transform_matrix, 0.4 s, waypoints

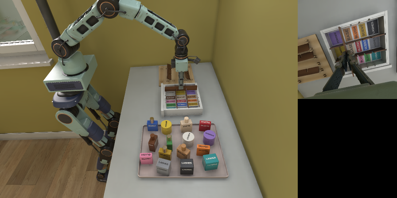R 623 -46 905, 0 0 -100, 0 -100 0, 3. Base. Camera 548 -939 1589, -10 75 -65, 99 4 -10
matrix: 1.000 -0.004 0.002 0.623 -0.004 -1.000 -0.005 -0.046 0.002 0.005 -1.000 0.905; gripper: 0.003
base: 0.000 0.000 0.000

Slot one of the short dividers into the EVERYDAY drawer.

matrix: 1.000 -0.004 0.003 0.623 -0.004 -1.000 -0.004 -0.047 0.003 0.004 -1.000 0.895; gripper: 0.000
